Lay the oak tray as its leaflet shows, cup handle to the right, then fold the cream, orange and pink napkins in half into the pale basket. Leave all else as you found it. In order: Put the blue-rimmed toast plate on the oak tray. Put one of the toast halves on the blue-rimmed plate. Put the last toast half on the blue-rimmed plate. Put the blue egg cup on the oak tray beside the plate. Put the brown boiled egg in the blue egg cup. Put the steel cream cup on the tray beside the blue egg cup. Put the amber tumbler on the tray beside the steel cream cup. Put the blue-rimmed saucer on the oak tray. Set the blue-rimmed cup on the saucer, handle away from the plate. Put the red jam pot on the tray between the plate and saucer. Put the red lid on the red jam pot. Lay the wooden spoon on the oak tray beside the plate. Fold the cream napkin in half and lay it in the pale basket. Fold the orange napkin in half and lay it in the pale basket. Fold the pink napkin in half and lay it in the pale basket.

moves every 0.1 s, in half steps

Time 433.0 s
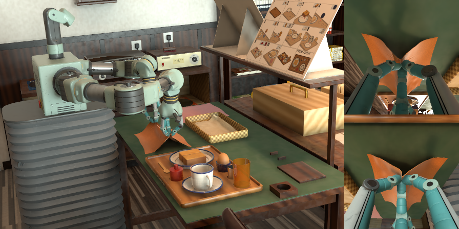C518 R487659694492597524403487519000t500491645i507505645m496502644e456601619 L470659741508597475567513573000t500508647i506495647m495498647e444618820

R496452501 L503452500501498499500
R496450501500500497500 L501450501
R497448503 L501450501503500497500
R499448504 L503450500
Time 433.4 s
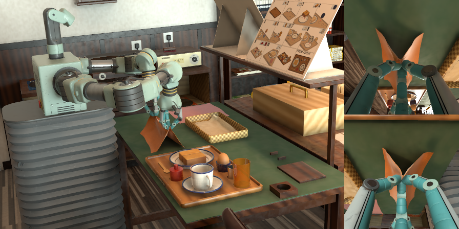C518 R487651694493597525402489518000t500491645i507505645m496502644e456599619 L471650741509597477567511573000t500508647i506495647m495498647e445612819

R500448503500500497500 L503450500
R504450504499502496500 L506450503503500497500
R509450506 L509452506
R513454510499502496500 L514454508503500494500
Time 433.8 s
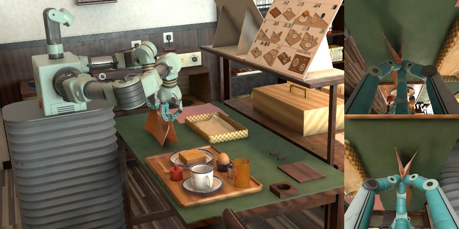C518 R488643694495597524402490519000t500491645i507505645m496502644e456596619 L473643741510597478567510573000t500508647i506495647m495498647e445606818

R517456511499500496500 L520458511
R524462515500500494500 L527462513503500494500
R530464515500500492500 L530466515504500496500
R534470517500502492500 L534470517506498494500
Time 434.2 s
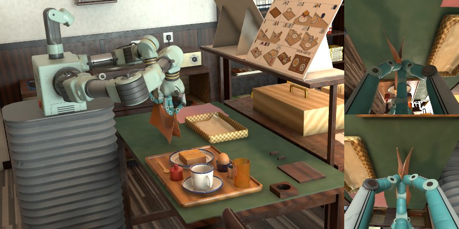C518 R492637697498597524402494519000t500491645i507505645m496502644e459593622 L477637743513597480567507574000t500508647i506495647m495498647e445600818

R534472517500502492500 L534474517504498493500
R534476520 L534476517504498493500
R533476518499500493500 L534478517503500494500
R531478517499500493500 L531478517503500494500
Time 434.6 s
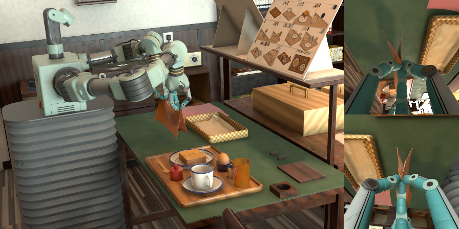C518 R498634699502597524402497520000t500491645i507505645m496502644e462591626 L483634746516597482567503574000t500508647i506495647m495498647e445596818

R530480515e516480521 L530480515503500494500
R526482514500502494500e513482518 L526482514
R523484514e513486518 L521484513504500496500
R520484511500500494500 L518484510
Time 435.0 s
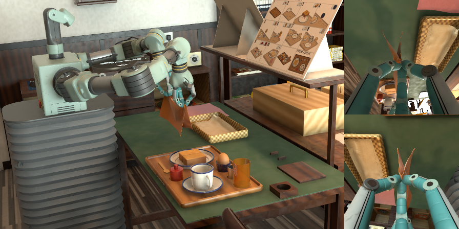C518 R503632701504597524402499521000t500491645i507505645m496502644e464588629 L488632748518597483567501574000t500508647i506495647m495498647e445593817

R516486510 L516486510503500497500
R513488507501500496500 L514488508
R510490507 L510490507500500497500
hold
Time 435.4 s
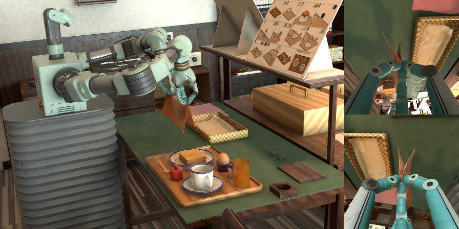C518 R506630703506597524402501521000t500491645i507505645m496502644e465588630 L491630749519597484567499574000t500508647i506495647m495498647e445591817

hold
R499496501499500499500
hold
hold
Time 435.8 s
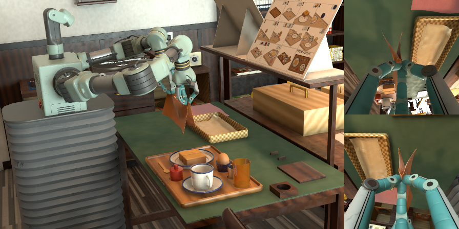C518 R506630703507597524402502521000t500491645i507505645m496502644e465587630 L491630749520597484567499574000t500508647i506495647m495498647e445591817

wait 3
R503496503 L503498503
R509496506499500501500 L510498504
R517498508 L518498507501500501500
R523498508 L523496508500500503500
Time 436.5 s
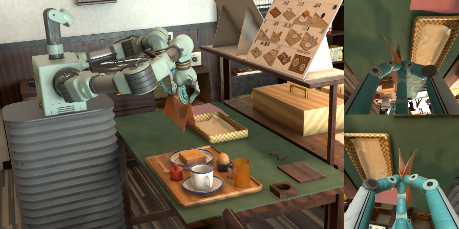C518 R507630703507597524402502521000t500491645i507505645m496502644e466587632 L492630749520597484567499574000t500508647i506495647m495498647e445591816

R530498510499500501500 L530496510
R533496510499500501500 L533496510500500503500
R535496512497500503500 L535498512
R538496512 L538496512500500503500
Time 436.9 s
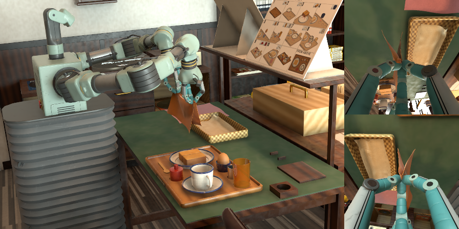C518 R513630705505597523402500521000t500491645i507505645m496502644e469586636 L498630751518597484567500574000t500508647i506495647m495498647e445590814

R540496514497500503500 L538496512500500503500
R540496514 L541496512500500503500
R540496514497500503500 L540498514500500503500
R540498514 L540498514500500503500
